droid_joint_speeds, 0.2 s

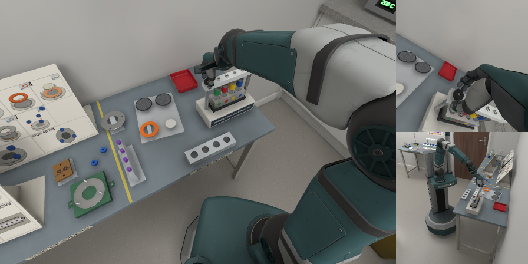R joints -30 5 113 23 5, 501 278 1007, 1 6 -100, 89 45 4, 36, tips 15 21 124, 24 72 125, 7 72 125. Torso joints 525. Base. Camera 7 190 1462, 51 13 -85, 25 -97 0

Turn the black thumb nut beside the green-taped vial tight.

[-0.05, 0.02, -0.06, 0.08, -0.66, 0.63, 0.000, 0.000, 0.000, 0.000, 0.000, 0.000, 0.000, 0.000, 0.000, 0.000, 0.000, 0.000, 0.00]
